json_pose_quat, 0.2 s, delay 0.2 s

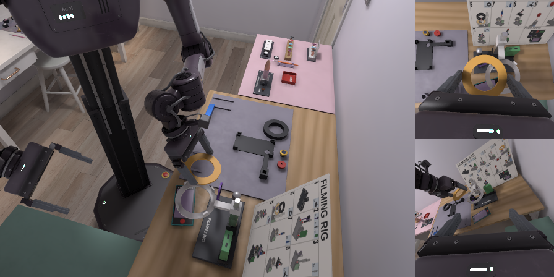R 380 -165 291, 50 71 -50, 60 -70 -39, 110. L 437 136 231, 39 29 -87, 60 -80 0, 101. Base. Camera 807 -78 833, -56 35 -75, 50 86 3
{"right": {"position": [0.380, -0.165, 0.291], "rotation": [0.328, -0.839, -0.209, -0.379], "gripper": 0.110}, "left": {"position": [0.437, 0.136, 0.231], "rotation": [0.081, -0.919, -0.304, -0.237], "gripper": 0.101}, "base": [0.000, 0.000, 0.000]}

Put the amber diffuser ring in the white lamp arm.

{"right": {"position": [0.382, -0.165, 0.290], "rotation": [0.329, -0.839, -0.209, -0.379]}, "left": {"position": [0.484, 0.090, 0.192], "rotation": [0.103, -0.892, -0.361, -0.252], "gripper": 0.090}}
